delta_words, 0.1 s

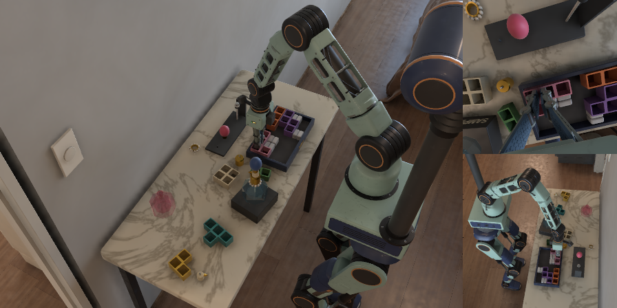R 74 1346 1169, 0 100 0, 47 0 88, 6. Base. Camera 1395, -1 77 64, 100 2 0

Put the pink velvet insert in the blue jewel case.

R down 3 tipaway 0 close 6 B500500500
